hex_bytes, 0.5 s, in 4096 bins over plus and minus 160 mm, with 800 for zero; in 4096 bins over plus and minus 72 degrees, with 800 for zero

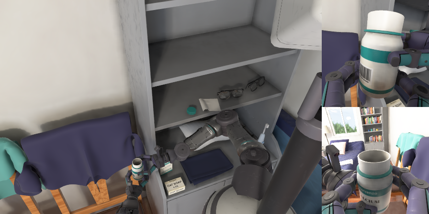R -111 707 510, -94 5 -34, -34 1 94, 39, tips 0 -26 96, 8 24 97, -8 24 97. L -116 738 510, 9 0 100, 100 0 -9, 33, tips 0 25 95, 8 -19 96, -8 -19 96. Camera 1798, -3 64 77, 100 4 0

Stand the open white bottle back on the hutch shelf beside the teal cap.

800800800800800800BDA80087F7E080079F7E48007927ED80080080080080080094F8009C18B880068B8A68006898C8
